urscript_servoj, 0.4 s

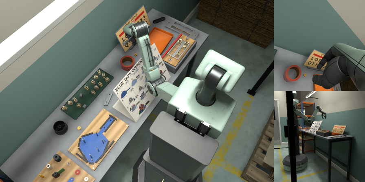R joints -64 45 109 -8 -114 -7, 374 558 1166, 14 -3 -99, 46 89 4, 11, tips 20 35 149, 21 77 150, 8 53 89, -13 48 80. Torso joints 650. Base. Camera -426 -34 2296, 40 29 -87, 55 -84 -2
servoj([-1.1095, 0.7816, 1.9004, -0.1357, -1.9935, -0.1306])
rq_move(232)
set_thumb([0.020, 0.035, 0.149])
set_index([0.021, 0.077, 0.150])
set_middle([0.008, 0.053, 0.089])
set_ring([-0.013, 0.048, 0.080])
set_torso([0.650])
set_base([0.000, 0.000, 0.0000])

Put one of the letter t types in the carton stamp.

servoj([-1.3334, 0.7868, 1.8478, -0.2809, -1.9827, 0.1364])
rq_move(231)
set_index([0.021, 0.078, 0.150])
set_middle([0.008, 0.053, 0.090])
set_base([0.000, 0.000, 0.0002])
